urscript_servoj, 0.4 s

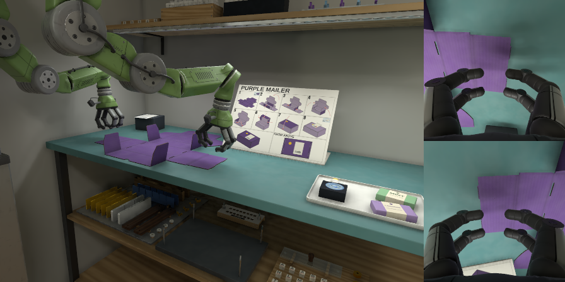R joints 17 -7 56 46 50 -121 -65, 501 -287 52, 0 16 -99, 0 99 16, 32, tips 18 -24 131, 18 24 130, -18 24 130, -18 -25 131. L joints 12 -2 38 66 56 -130 -53, 502 244 53, 0 -16 -99, 0 99 -16, 33, tips 19 24 130, 18 -24 131, -18 -24 131, -18 24 130. Torso joints 833. Base. Camera -308 -733 320, 84 47 -25, 50 -87 3
servoj([0.2994, -0.1163, 0.9770, 0.8009, 0.8776, -2.1120, -1.1323]) # right
rq_move(190) # right
set_thumb([0.018, -0.024, 0.131]) # right
set_index([0.018, 0.024, 0.130]) # right
set_middle([-0.018, 0.024, 0.130]) # right
set_ring([-0.018, -0.025, 0.131]) # right
servoj([0.2027, -0.0311, 0.6555, 1.1501, 0.9763, -2.2612, -0.9219]) # left
rq_move(188) # left
set_thumb([0.019, 0.024, 0.130]) # left
set_index([0.018, -0.024, 0.131]) # left
set_middle([-0.018, -0.024, 0.131]) # left
set_ring([-0.018, 0.024, 0.130]) # left
set_torso([0.833])
set_base([0.000, 0.000, 0.0000])

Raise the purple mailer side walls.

servoj([0.3218, -0.0706, 0.8411, 0.7918, 0.7843, -1.9547, -1.2476]) # right
set_thumb([0.018, -0.024, 0.130]) # right
servoj([0.2251, 0.0233, 0.5244, 1.1100, 0.8672, -2.0879, -1.0754]) # left
set_ring([-0.018, 0.025, 0.130]) # left
set_base([0.000, 0.000, 0.0001])
